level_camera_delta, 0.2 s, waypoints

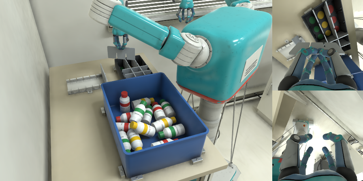R 299 474 1352, 3 100 0, 99 -3 16, 42, tips 0 -28 123, 27 0 123, 0 28 123, -28 0 123. L -82 509 1051, 0 100 -1, 81 1 58, 3, tips 0 8 123, 9 0 122, 0 -8 123, -8 0 122. Base. Camera 693, -1 60 80, 100 1 0

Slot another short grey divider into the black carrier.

R500500500500500500499t500500500i500500500m500500500r500500500 L533501516501467500497t500483489i478500484m500524482r523500483
